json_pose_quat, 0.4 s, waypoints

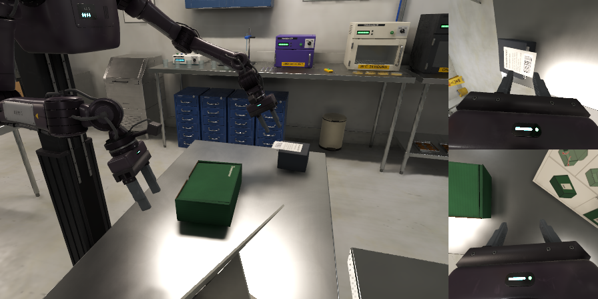R 431 -282 171, 37 0 -93, 25 -96 10, 70. L 631 311 150, 50 -3 -87, -86 5 -50, 42. Base. Camera 763 -754 544, -27 86 -42, 96 30 -1
{"right": {"position": [0.431, -0.282, 0.171], "rotation": [0.024, 0.973, 0.133, 0.188], "gripper": 0.070}, "left": {"position": [0.631, 0.311, 0.150], "rotation": [0.178, -0.662, 0.703, -0.188], "gripper": 0.042}, "base": [0.000, 0.000, 0.000]}

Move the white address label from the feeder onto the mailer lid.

{"right": {"position": [0.431, -0.283, 0.171]}, "left": {"position": [0.646, 0.306, 0.084], "rotation": [0.179, -0.666, 0.700, -0.188], "gripper": 0.041}}
